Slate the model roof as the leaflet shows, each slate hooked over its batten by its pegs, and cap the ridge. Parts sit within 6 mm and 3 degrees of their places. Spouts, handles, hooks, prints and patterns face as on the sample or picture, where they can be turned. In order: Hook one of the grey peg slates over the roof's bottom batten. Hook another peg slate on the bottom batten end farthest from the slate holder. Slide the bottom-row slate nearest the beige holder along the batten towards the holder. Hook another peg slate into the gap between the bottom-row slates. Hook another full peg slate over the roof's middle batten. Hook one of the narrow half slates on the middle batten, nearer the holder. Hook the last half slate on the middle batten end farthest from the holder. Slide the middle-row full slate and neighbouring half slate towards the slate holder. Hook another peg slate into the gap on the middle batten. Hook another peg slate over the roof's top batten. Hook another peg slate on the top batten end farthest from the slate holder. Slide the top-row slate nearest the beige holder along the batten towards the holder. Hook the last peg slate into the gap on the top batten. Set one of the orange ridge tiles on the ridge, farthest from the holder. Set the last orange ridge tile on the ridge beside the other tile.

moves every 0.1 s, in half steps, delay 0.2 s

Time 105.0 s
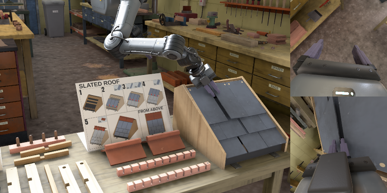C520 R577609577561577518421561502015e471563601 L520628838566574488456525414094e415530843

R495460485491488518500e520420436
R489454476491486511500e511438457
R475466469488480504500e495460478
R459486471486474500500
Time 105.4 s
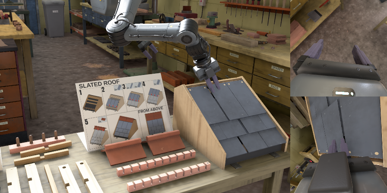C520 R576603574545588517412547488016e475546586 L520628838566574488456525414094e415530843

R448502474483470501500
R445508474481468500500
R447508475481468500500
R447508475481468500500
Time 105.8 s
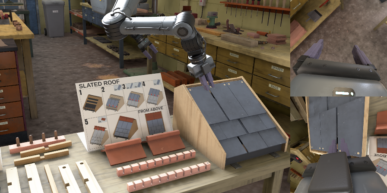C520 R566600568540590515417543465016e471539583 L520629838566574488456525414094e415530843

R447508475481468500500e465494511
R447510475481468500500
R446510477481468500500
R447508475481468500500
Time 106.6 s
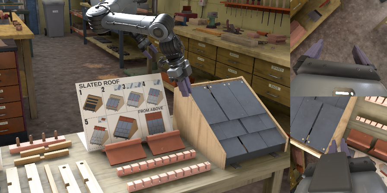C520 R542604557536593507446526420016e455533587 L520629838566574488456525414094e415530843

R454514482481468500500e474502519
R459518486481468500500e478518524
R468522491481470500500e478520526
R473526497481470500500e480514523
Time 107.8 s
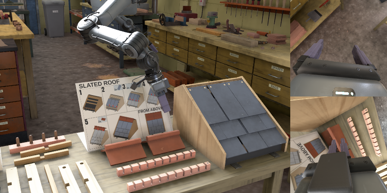C520 R523621553537593492516486402016e442547605 L520628838566574488456525414094e415530843

R492560509481470500500e493520529
R493560507486478500500e498516522
R495550504493488500500e505516515
R497534501
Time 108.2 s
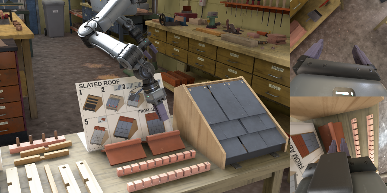C520 R521632555539591488537473411016e441553613 L520629838566574488456525414094e415530843

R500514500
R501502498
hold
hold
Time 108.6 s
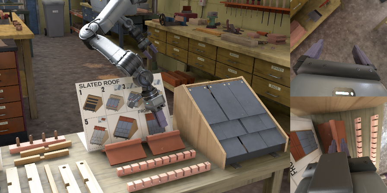C520 R520638555539591488540471413016e442556615 L520629838566574488456525414094e415530843

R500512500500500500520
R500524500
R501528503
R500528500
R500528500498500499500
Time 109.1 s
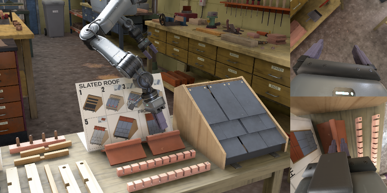C520 R520641555539591488540471413018e443557615 L520629838566574488456525414094e415530843

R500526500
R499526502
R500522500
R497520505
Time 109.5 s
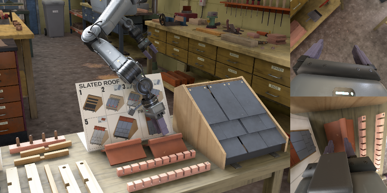C520 R521647555540591488540471413036e445559615 L520628838566574488456525414094e415530843

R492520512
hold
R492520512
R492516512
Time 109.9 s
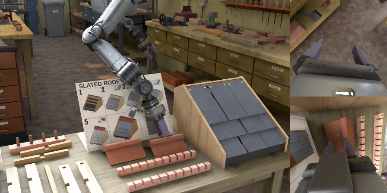C520 R521648554541590485540468414037e445559616 L520629838566574488456525414094e415530843

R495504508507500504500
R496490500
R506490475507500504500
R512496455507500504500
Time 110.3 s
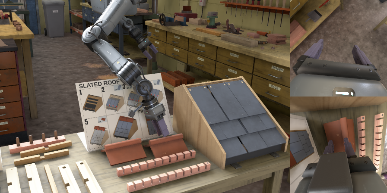C520 R521647555541590486540469414036e445559616 L520629838566574488456525414094e415530843

R511512464505500503500
R503526488
R496536507
R498504506500500500500
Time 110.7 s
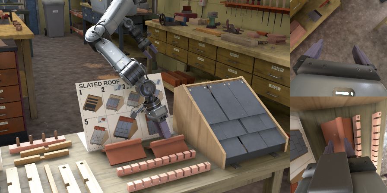C520 R523646547539591489540472413036e450557608 L520629838566574488456525414094e415530843

hold
hold
hold
R498504503
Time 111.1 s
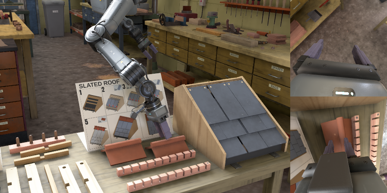C520 R523647547539591488540471413036e450557608 L520629838566574488456525414094e415530843

hold
R499494502
R499480497
R504482486
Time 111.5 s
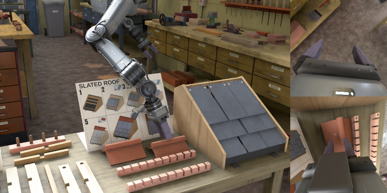C520 R524647547539591488540471413036e450557608 L520629838566574488456525414094e415530843

R508500477
R507516481
R503524492
R498526499
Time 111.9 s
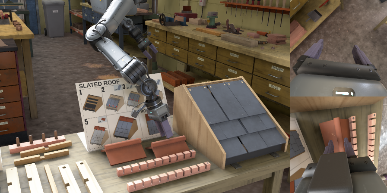C520 R524644544539591489540472413036e452556605 L520629838566574488456525414094e415530843

R500524500
R502516501
R500506500
hold
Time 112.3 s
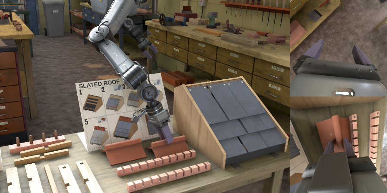C520 R525650543539591489541472413036e455557605 L520628838566574488456525414094e415530843

hold
R500500500500500500464
hold
hold
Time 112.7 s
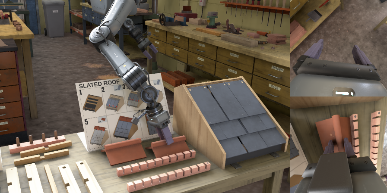C520 R525651543539591489541472413036e455558605 L520628838566574488456525414094e415530843

hold
hold
hold
hold
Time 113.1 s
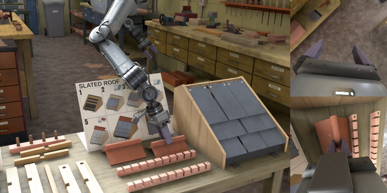C520 R525650543539591489540472413021e455557605 L520629838566574488456525414094e415530843

R499490502
R499466502498500499500
R502436497
R502416497
R500404500499500497500e470476502
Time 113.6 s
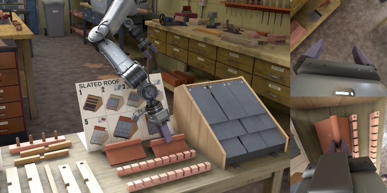C520 R524647543539591488540472413021e453557605 L520628839566574488456525414094e415530843

R496402509e470482509
R491402521e475492517 L500500500
R487400527e472490518
R486398529e464472508
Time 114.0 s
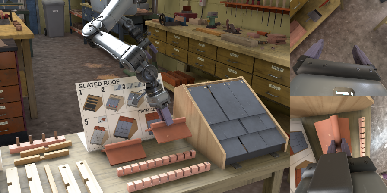C520 R524627544540591488540471413021e446551605 L520628838566574488456525414094e415530843

R485398531500500500500e459454497
R490400534e464452496
R497402538
R518416545e483458486
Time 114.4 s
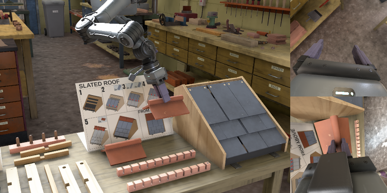C520 R521605551540591487540471413021e439546607 L520628838566574488456525414094e415530843

R549440553e500470474
R575466558e522482462
R586488558e533478452
R590500556e545484448
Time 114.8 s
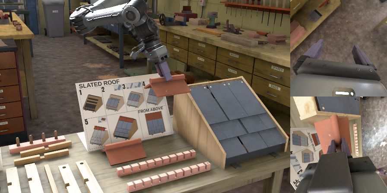C520 R525588561539591487540470413021e436537604 L520629838566574488456525414094e415530843

R590504556e561500449
R590502556e572508451
R590500556e579506451
R590500556e591500452
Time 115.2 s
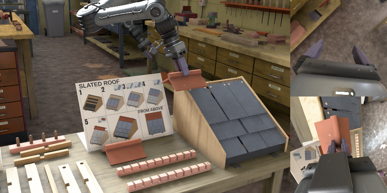C520 R544587573540591487540471413021e446535593 L520629838566574488456525414094e415530843

R590500556e596494455
R590502556e602492461
R590502556e610486466
R588500555e611480472
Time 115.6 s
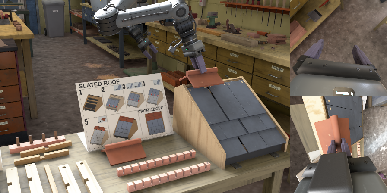C520 R564588586540591487540471413021e466535582 L520628838566574488456525414094e415530843

R588500555e613474480
R583506551e606470487
R575516546e594470494
R549524531e560488503
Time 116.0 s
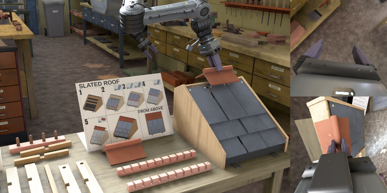C520 R584589598540591487540471413021e491531576 L520628838566574488456525414094e415530843

R520530513e518508505
R502526504
hold
R499498497
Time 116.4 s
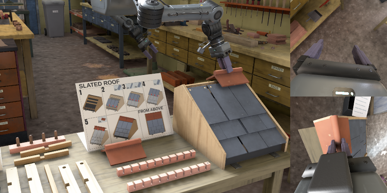C520 R596595605540591487540471413021e505527576 L520628838566574488456525414094e415530843

hold
hold
R500502500
R501506498
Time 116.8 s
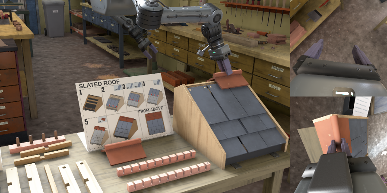C520 R596596605540591488540471413021e505528576 L520628838566574488456525414094e415530843

R499508497502500501500
R498508499
R500504500
hold
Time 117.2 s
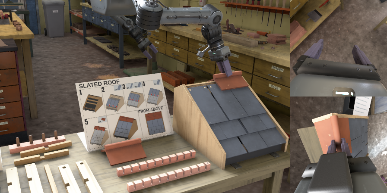C520 R595598605539591488540471413021e505528576 L520628838566574488456525414094e415530843

hold
hold
R500500500498500499515
R501502498
R501502498
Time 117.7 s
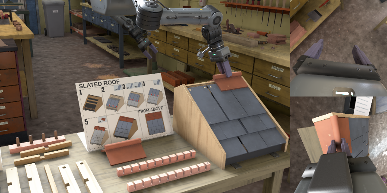C520 R595598605539591489540472413021e505529576 L520628838566574488456525414094e415530843

hold
hold
hold
hold
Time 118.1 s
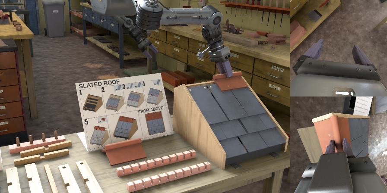C520 R596598605539591488540471413036e505529576 L520629838566574488456525414094e415530843

R500484500
R500462500
R486450489
R463450469e454504497
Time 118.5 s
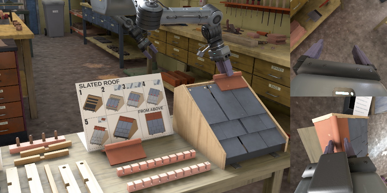C520 R595596605539591488540471413036e505529576 L520628838566574488456525414094e415530843

R439466451498500499500e422500495
R426486438497500498500e401508503
R420498432494500498500e390520512
R419500434e390522522
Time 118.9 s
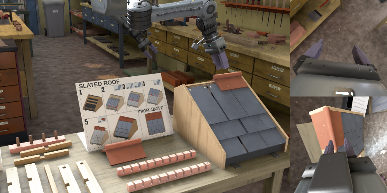C520 R586587597540591487540470413036e495529575 L520629838566574488456525414094e415530843

R419500434497500498500e394518532
R420500432495500497500
R420498432
R420498432496502500500e419520548
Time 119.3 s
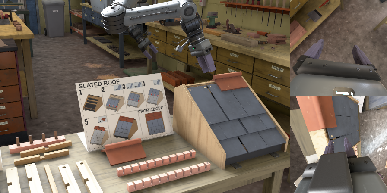C520 R568587582542590484540467414036e471533580 L520628838566574488456525414094e415530843

R420500432494502498500
R421500435
R419500434497500498500
R420502432497500498500
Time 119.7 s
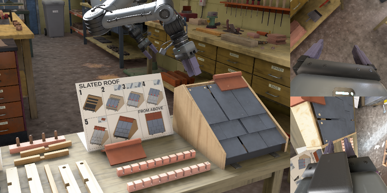C520 R550587567543588481539463415036e452537590 L520628838566574488456525414094e415530843

R419512438497500498500
R417522444e462514547
R416536453e471520545
R420550462502500501500e477522542
